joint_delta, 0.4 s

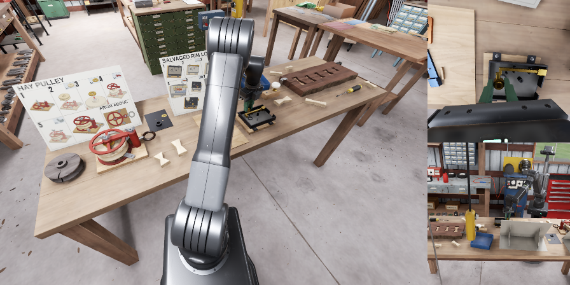R joints 20 53 60 0 64 -49, 634 -283 90, 4 -2 -100, 49 -87 3, 23. Torso joints 483. Base. Camera -90 -12 663, 66 -9 -74, -13 -99 0

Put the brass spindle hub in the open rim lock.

R517532484501508584477
